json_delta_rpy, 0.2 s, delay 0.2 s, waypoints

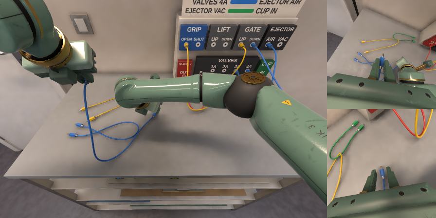R 589 40 876, 51 -27 -82, -47 -89 0, 28. L 495 209 1084, 57 10 -81, 18 -98 0, 13. Base. Head 0 46. Camera 183 0 1288, 69 0 -72, 0 -100 0

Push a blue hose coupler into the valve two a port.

{"right": {"position": {"x": -0.6, "y": 2.0, "z": -16.6}, "rotation": {"roll": 0.1, "pitch": 0.0, "yaw": 0.0}}, "left": {"position": {"x": -0.2, "y": -0.3, "z": 0.2}, "grip": 0.00}, "base": {"forward": 0.7, "left": -0.6, "turn_left": 0.0}, "head": {"pan": 0.0, "tilt": -0.9}}
